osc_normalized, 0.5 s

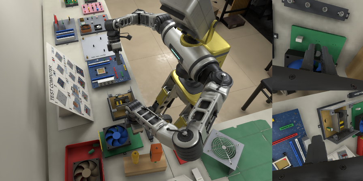R 311 -243 169, 5 50 -87, 9 86 50, 0. L 372 137 65, 0 0 -100, 11 99 0, 14. Base. Camera 539 559 996, -23 -56 -80, -92 39 -1

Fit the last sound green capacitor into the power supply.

[0.000, 0.000, 0.000, 0.000, 0.000, 0.000, 1.00, -0.060, -0.494, 0.214, 0.000, 0.000, 0.000, 0.99, 0.000, 0.000, 0.000]
